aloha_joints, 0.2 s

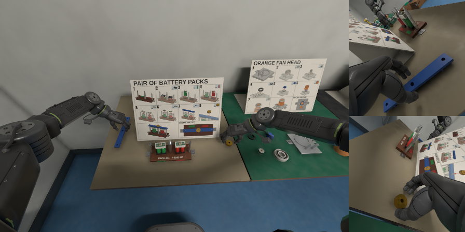R joints 80 64 -112 87 130 -44 -80, 474 -299 27, -1 0 -100, 23 97 0, 43, tips 13 12 104, 20 67 105, 5 68 105, -8 34 55, -17 33 50. L joints 73 32 -97 41 133 -72 -101, 585 242 28, 0 0 -100, 11 99 0, 38, tips 13 -14 105, 20 -65 105, 6 -65 105, -9 -33 55, -18 -33 50. Torso joints 732. Base. Camera 134 -6 601, 68 -4 -74, -7 -100 0
[1.281, 0.565, -1.701, 0.714, 2.313, -1.252, -1.771, 0.47, 0.013, -0.014, 0.105, 0.020, -0.065, 0.105, 0.006, -0.065, 0.105, -0.009, -0.033, 0.055, -0.018, -0.033, 0.050, 1.399, 1.123, -1.948, 1.525, 2.275, -0.761, -1.398, 0.54, 0.013, 0.012, 0.104, 0.020, 0.067, 0.105, 0.005, 0.068, 0.105, -0.008, 0.034, 0.055, -0.017, 0.033, 0.050, 0.732, 0.000, 0.000, 0.000]

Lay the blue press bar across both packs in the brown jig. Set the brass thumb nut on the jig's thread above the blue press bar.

[1.260, 0.548, -1.694, 0.680, 2.310, -1.248, -1.793, 0.47, 0.013, -0.014, 0.105, 0.020, -0.065, 0.105, 0.006, -0.065, 0.105, -0.009, -0.033, 0.055, -0.018, -0.033, 0.049, 1.373, 1.111, -1.945, 1.509, 2.282, -0.743, -1.417, 0.54, 0.013, 0.011, 0.104, 0.020, 0.067, 0.105, 0.005, 0.067, 0.105, -0.008, 0.034, 0.055, -0.018, 0.033, 0.049, 0.732, 0.000, 0.000, 0.000]
